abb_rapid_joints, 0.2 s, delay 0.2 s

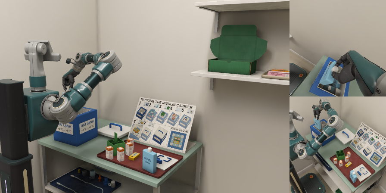R joints 128 12 -102 91 -33 60 158, 386 171 348, -15 -9 -98, -6 99 -8, 8, tips 19 30 124, 19 60 126, 7 45 63, -10 43 56, -22 41 51. Torso joints 625. Base. Camera -716 -1089 677, 83 52 -22, 54 -84 2
MoveAbsJ [128.2,12.1,-102.2,90.8,-32.8,60.0,157.8], vmax, fine, tool0;
g_MoveTo 7.8;
Set_thumb [18.8,30.0,124.2];
Set_index [19.3,60.4,126.0];
Set_middle [6.7,45.1,62.6];
Set_ring [-10.0,43.2,55.7];
Set_little [-21.8,41.4,51.1];
Set_torso [625.2];
Set_base [0.0,0.0,0.0];

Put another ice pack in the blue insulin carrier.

MoveAbsJ [127.2,9.8,-102.6,89.6,-33.3,58.8,157.9], vmax, fine, tool0;
g_MoveTo 0.0;
Set_thumb [20.6,50.1,117.1];
Set_index [19.1,40.3,117.7];
Set_middle [6.7,44.6,63.0];
Set_ring [-10.4,42.6,55.7];
Set_little [-21.3,41.0,51.4];
